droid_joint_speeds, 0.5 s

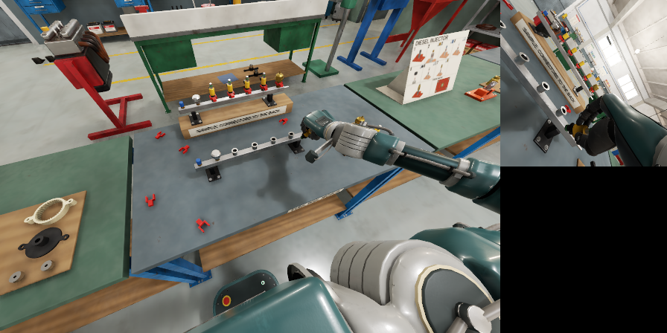R joints 102 103 -116 129 20 -39 48, 473 -403 135, 43 -30 -85, 90 17 40, 12, tips 14 31 124, 23 55 125, 5 59 125, -10 42 56, -22 41 51. Torso joints 720. Base. Camera 119 -33 552, 55 -22 -80, -37 -93 0

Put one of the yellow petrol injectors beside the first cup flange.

[-0.34, -0.46, 0.68, -0.07, 1.66, 0.04, -2.11, 1.00, 0.000, 0.000, 0.000, 0.000, 0.000, 0.000, 0.000, 0.000, 0.000, 0.000, 0.000, 0.000, 0.000, 0.000, 0.000, 0.000, 0.000, 0.000, 0.000]
